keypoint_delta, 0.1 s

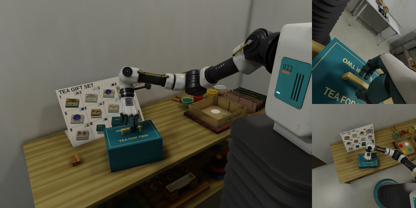R -125 517 836, -11 99 -5, 28 -2 -96, 28, tips 14 24 125, 23 68 126, 6 67 125, -10 41 57, -22 41 53. Base. Camera 673, -1 43 90, 100 3 0

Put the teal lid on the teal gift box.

R500499500499500505501500496t501501500i500501500m500502500r500499504l501499505 B500500500
